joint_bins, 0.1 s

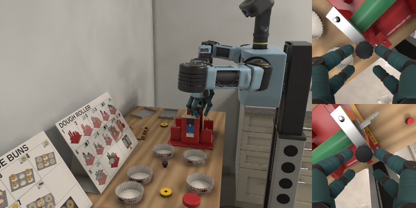R joints 95 36 -93 135 93 -87 -140, 296 -71 181, 0 0 -100, -53 -85 0, 30, tips 19 -23 131, 19 23 131, -19 23 131, -19 -23 131. L joints 97 45 -95 139 93 -86 140, 295 104 180, 0 0 -100, -69 -72 0, 30, tips 18 23 131, 19 -23 131, -19 -23 131, -19 23 131. Torso joints 706. Base. Camera 159 1257 612, 27 -91 -32, -96 -28 -2

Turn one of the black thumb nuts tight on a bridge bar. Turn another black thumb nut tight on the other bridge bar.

128 128 128 128 128 128 127 69 128 128 128 128 128 128 128 128 128 128 128 128 128 128 128 128 128 128 129 69 128 128 128 128 128 128 128 128 128 128 128 128 128 128 128 128
